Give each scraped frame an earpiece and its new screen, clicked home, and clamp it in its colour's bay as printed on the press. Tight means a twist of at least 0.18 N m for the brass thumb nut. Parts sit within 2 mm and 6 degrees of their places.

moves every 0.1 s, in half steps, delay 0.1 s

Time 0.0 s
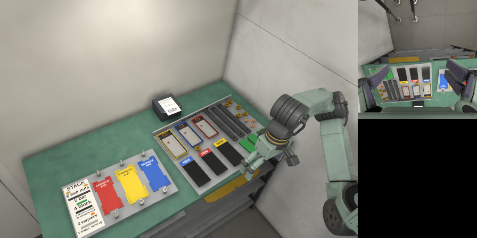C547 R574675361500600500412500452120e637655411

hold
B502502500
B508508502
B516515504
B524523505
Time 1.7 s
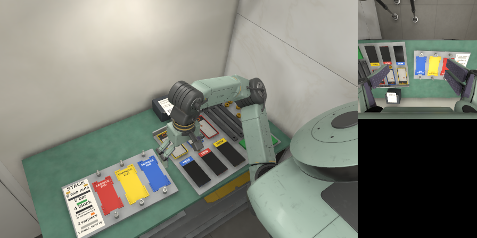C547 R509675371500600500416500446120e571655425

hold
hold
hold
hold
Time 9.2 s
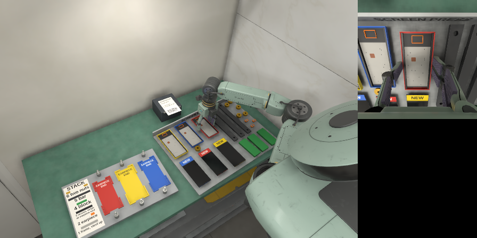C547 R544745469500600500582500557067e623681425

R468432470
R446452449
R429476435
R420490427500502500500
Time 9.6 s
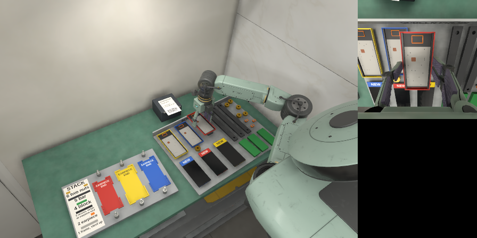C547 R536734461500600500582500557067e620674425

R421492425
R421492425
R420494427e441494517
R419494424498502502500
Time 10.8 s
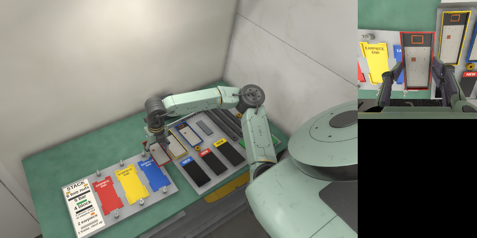C547 R485731414500600500584499555067e575670433

R419504424
R419506424
R419506424500502500500
R421506425
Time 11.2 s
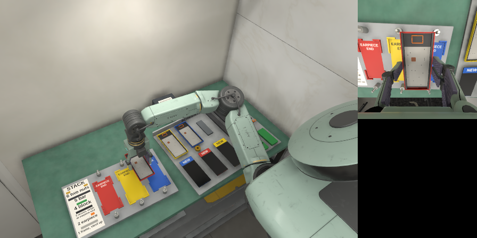C547 R467732398500600500584500554067e555669429

R421508425
R421508425500502502500
R421510425
R427522432
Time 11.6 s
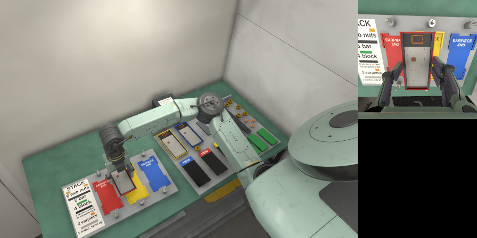C547 R451734382501600500585499552067e535670420

R439536443
R464544467
R485544486
R498528500
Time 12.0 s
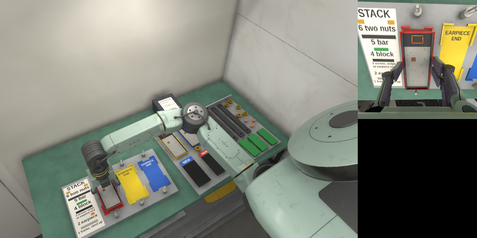C547 R440741372501600500585499552067e521675411

hold
hold
hold
R500500502
hold
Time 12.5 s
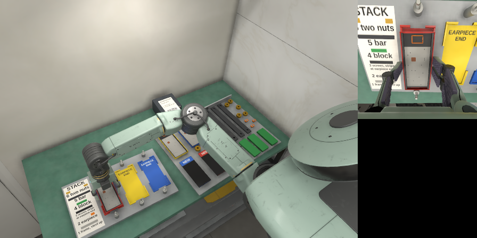C547 R440744372500600500585500552067e521676411

R500500502
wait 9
R502500498
hold
hold
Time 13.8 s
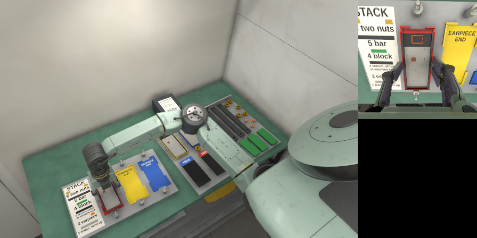C547 R440744372500600500585500552067e521676412

hold
R494510507500502500500
R491520512500504500500
R494524509
R498520502
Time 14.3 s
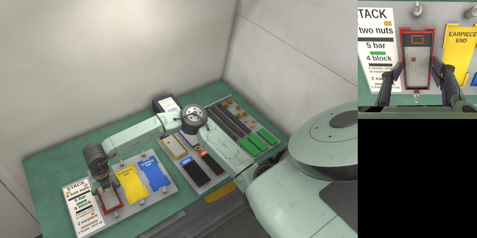C547 R439746373500600500586500551067e521678412

R500514500
R500512500e499514504
R500510500
hold
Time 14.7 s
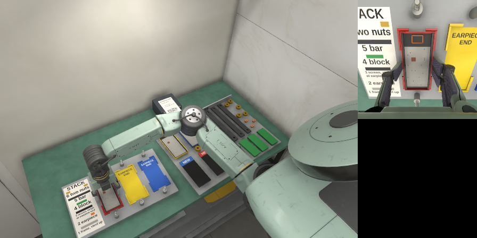C547 R439749373500600500586500551068e520680412

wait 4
R500508500
hold
R502510500
hold
R502508500
R500506500
hold
hold
R502506500500500500509
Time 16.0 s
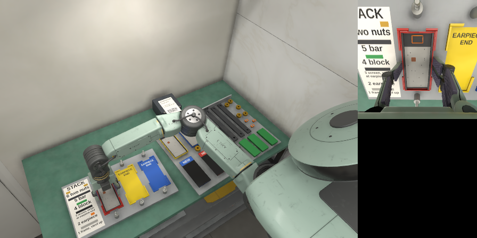C547 R439749373500600500586500551068e520680412

hold
R500504500
hold
hold
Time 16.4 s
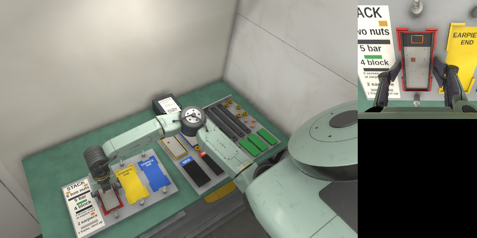C547 R439750373500600500586500551077e521681412

hold
R502476500
R505450503500500500497
R520430511
R540428523500500500491
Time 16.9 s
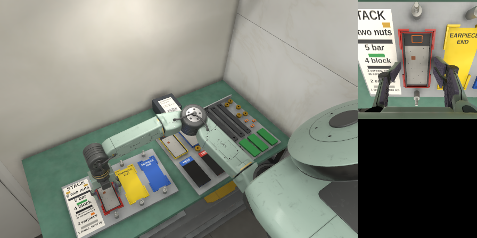C547 R439745374499600500586500551077e521678412

R565450539
R585472550500498498492
R596488557498498498500
R598492557498498498491
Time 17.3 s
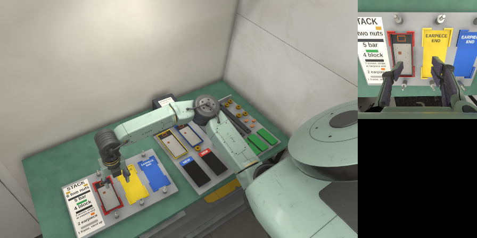C547 R452734381499600501586500551064e534671419

R598496557e600512549
R598496557500498498491e600530549
R596496557e602526539
R598494557500498498492
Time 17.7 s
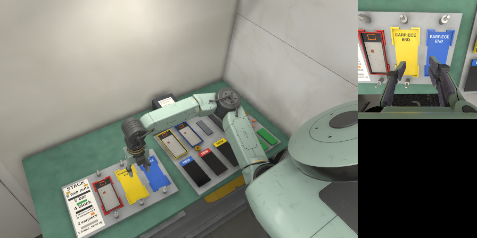C547 R472732393499600500585500552052e555672430

R598496555
R598496557498498498493
R598498557
R598498557500498500494
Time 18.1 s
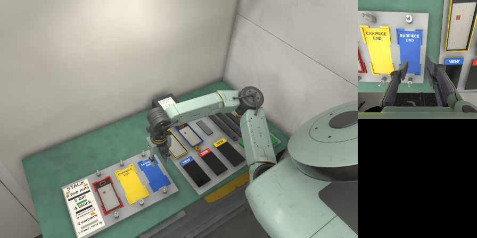C547 R492731404500600500585500553041e578674434

R596498557
R596498557500498498496e608518485
R597500559e603524480
R596500557500498498497
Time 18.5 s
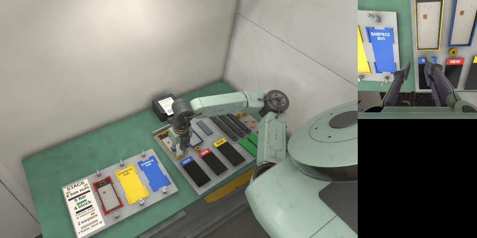C547 R513731416499600500584501554032e603677432

R598500557
R598500555
R596502557
R596502557500498498497
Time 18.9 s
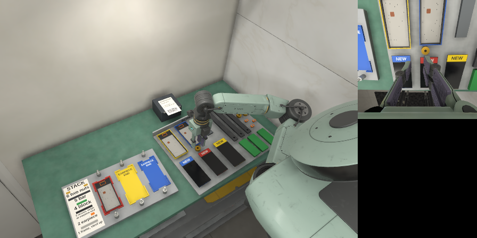C547 R534731428499600500583500555029e624681425

R596504557
R596504557500498500500e566492443
R596506557e560488442
R598504557500498498500
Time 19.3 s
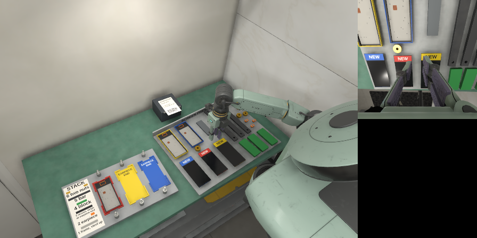C547 R554731440499600500583501556026e640684414

R596506557
R598506557
R598506555
R598506557502498500500
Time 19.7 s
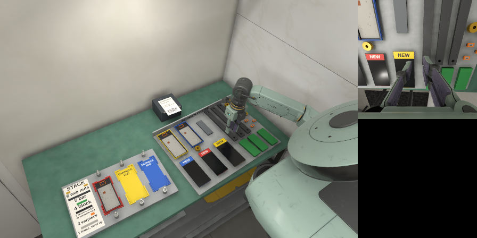C547 R574732452500600500582501557026e650686404

R597506559
R594506556500498498500
R592506554
R587508550500498498500
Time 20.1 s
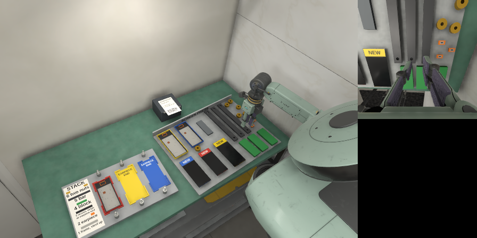C547 R595734464499600500581501558026e655688398

R561518536
R531528519
R509522506
hold
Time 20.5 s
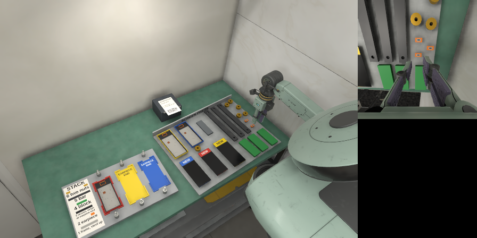C547 R608737471499600499581501559026e656691396

R498500500
hold
hold
hold
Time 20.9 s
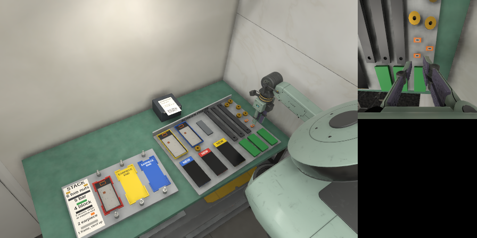C547 R608738471500600500581500559026e657691396

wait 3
R498516500500502500500
R498532498500504500500
R500538498
R500536500
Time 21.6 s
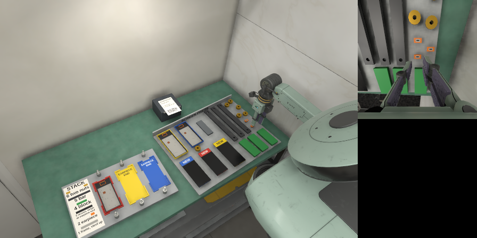C547 R608741471500600500582500558026e657693396

R500530500
R500524500
R500512500
hold
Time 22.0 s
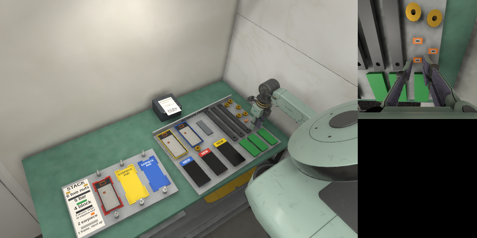C547 R608748471500600500582500557026e657696396

hold
R500500500500500500492
hold
hold
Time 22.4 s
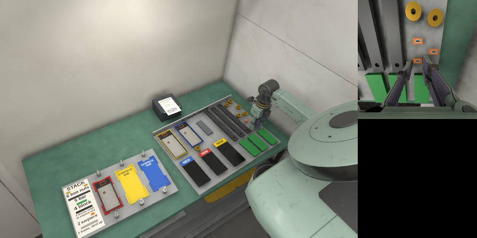C547 R608749471500600500582500557022e657696396

hold
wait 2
R500474500e500498500
R495450497e498482502
R474434488
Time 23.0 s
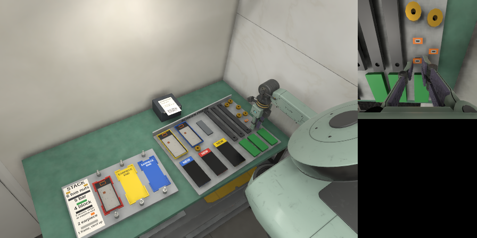C547 R608747471500600500582500557020e657696396

R452434477
R426452463500502500500
R410478453
R398492450
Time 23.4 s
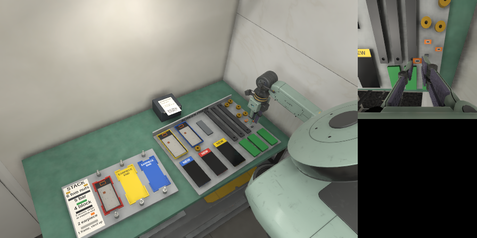C547 R599734467500600500582500557020e655689397

R396494450
R399496448
R397496448500502502500
R398494450
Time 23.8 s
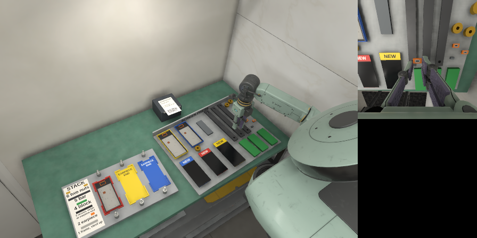C547 R578733456501600500582499557020e650686404

R396494450e450490550
R398494450498502500500
R401496449
R399496448500502502500
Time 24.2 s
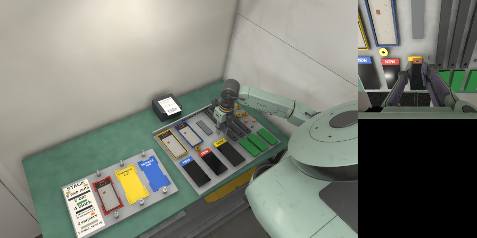C547 R556731445501600500583499555020e640683414

R400498451
R398498450
R398498450
R399498448500502500500
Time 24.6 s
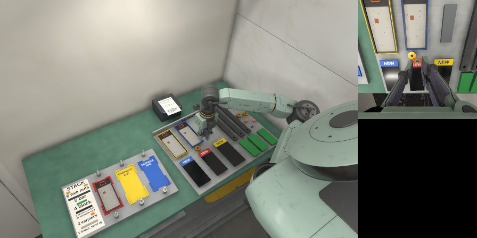C547 R535731435500600500584500555020e625678424

R400500451
R400500451500502502500
R399500448e396496526
R397502448e393496519
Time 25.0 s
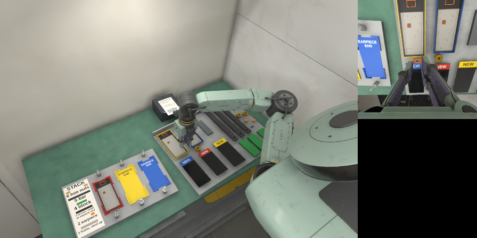C547 R514731424501600500584499554020e604673431

R396504450500502502500e391496512
R400502451
R400502451
R400504451
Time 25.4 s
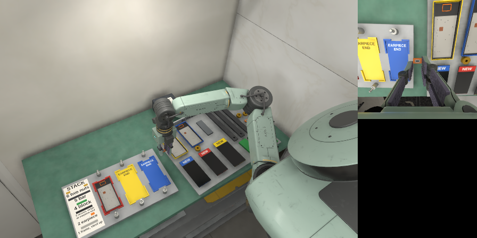C547 R492731414500600500585500553020e580672434

R398506450500502500500
R398506450
R400506451
R399506448
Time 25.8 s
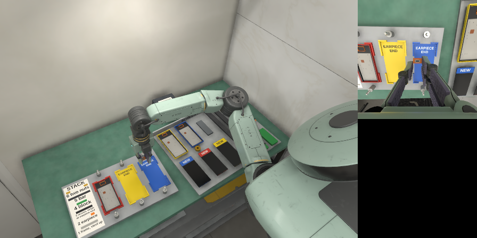C547 R471732403501600500586499552020e557672430

R400506451500502502500
R400506451
R402508453
R404514454
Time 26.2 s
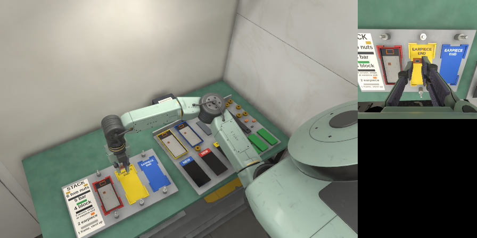C547 R450733392501600500586499551020e535674421

R417524461502502502500
R448536476
R476544490
R494530501
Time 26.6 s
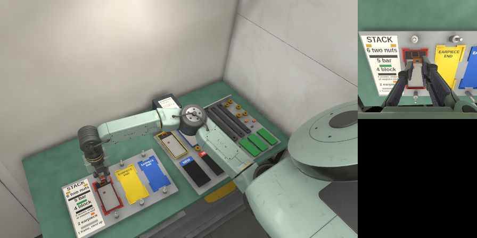C547 R433738384501600500586499550020e519678410

R500512502
hold
hold
hold
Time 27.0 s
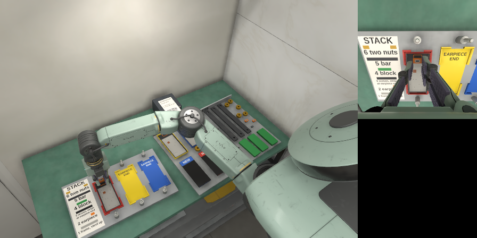C547 R433742384500600500586500550020e519680411

hold
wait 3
R500516500
R500532498
R502534498
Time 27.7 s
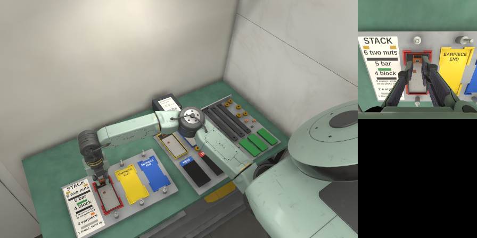C547 R433743384500600500587500550020e519680411

R500522498
R500510500500498500500
R500504500
hold
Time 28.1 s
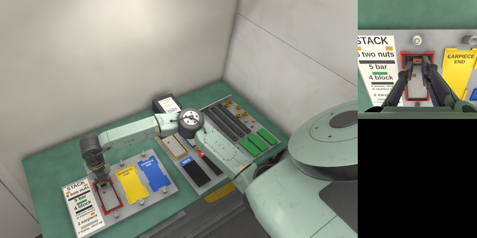C547 R433748384500600500586500550020e519683411

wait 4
R500502500500500500505
hold
hold
hold
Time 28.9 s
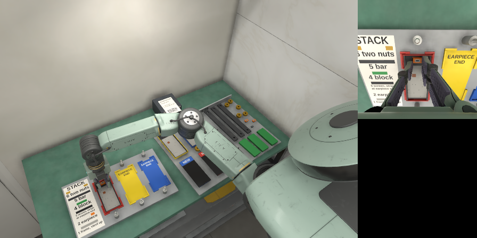C547 R433748384500600500586500551023e519683411

hold
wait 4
R502478500
R506452501500500500505
R523434507
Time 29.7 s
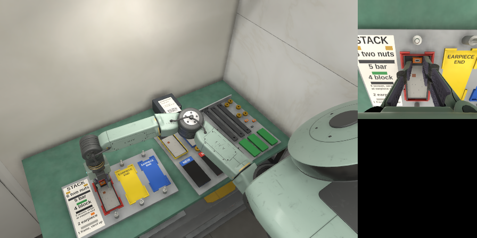C547 R433747384500600500586500551025e519682411

R546434513500500500513
R573452523
R590474527498498500511e580482553
R604486532e594488558
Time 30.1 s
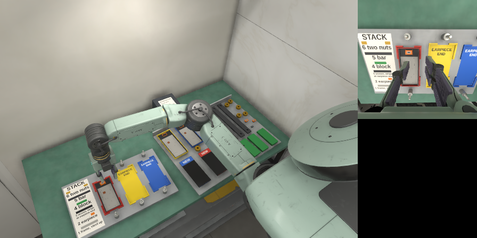C547 R442734386500600501586500551038e527674416

R604492530498498500514
R604492528500498498500
R606494528500498498511
R604494530498498498500
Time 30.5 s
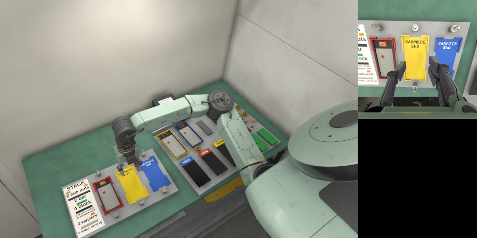C547 R464732392499600500585501552055e548671427

R607496532498498498508
R604498530
R604500530500498498505
R606500530498496498500e611512509
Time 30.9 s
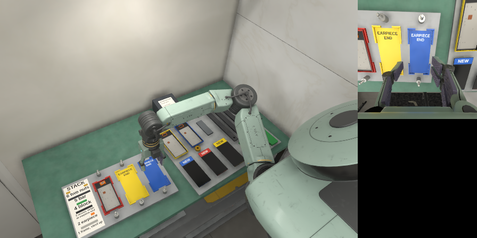C547 R486731399499600500585500553066e570669432

R606502530e612518503
R606504530e616518495
R604506530500498500500e616516485
R606508530e618522477
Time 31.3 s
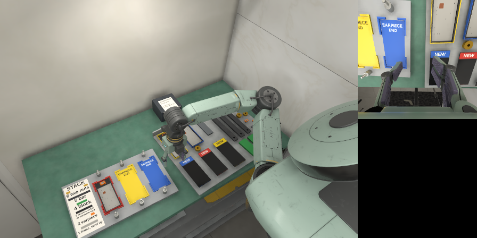C547 R507731405500600500584500555070e594672433

R606508530500498498500e617526471
R604508532
R604508532500496498500
R602510529
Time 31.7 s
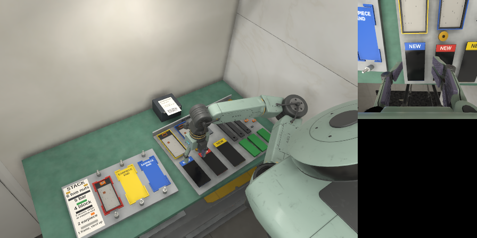C547 R530733411499600500583500556070e619677426

R595510525
R567518519
R537524510
R513518505
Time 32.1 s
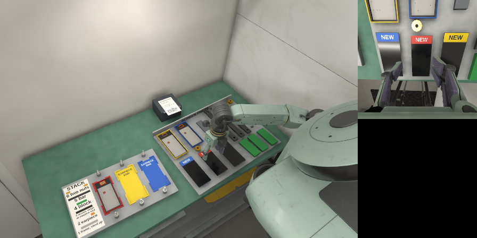C547 R548735416499600500582500557070e639683415

hold
hold
R500500500
hold
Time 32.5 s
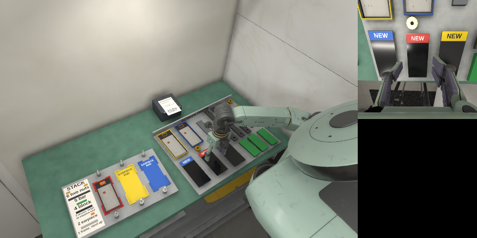C547 R550737417500600500582500557070e640685414

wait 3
R500518500
R502536502
R502546502
R500544500500498500500
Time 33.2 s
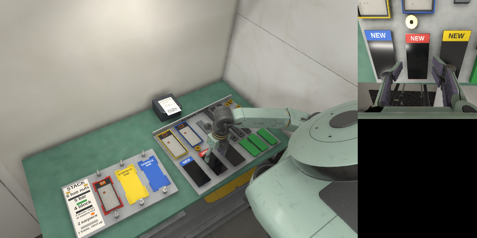C547 R550741417500600500582500557070e641686414

R498536498
R500526500
R500514500
hold
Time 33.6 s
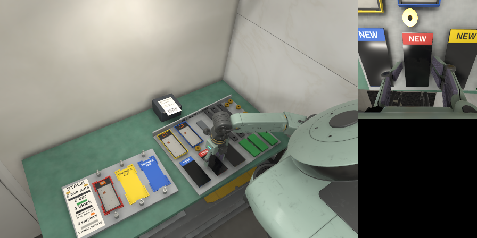C547 R550749417500600500582500558070e641690415

hold
hold
R500498500500500500491
hold
hold
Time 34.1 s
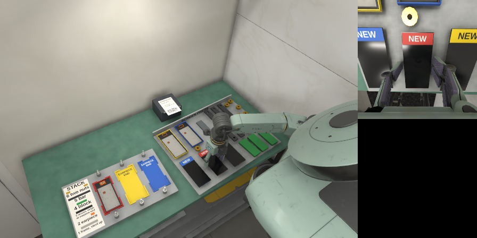C547 R550749417500600500582500558069e641690415

hold
hold
hold
R500478500e500498500
R494452499
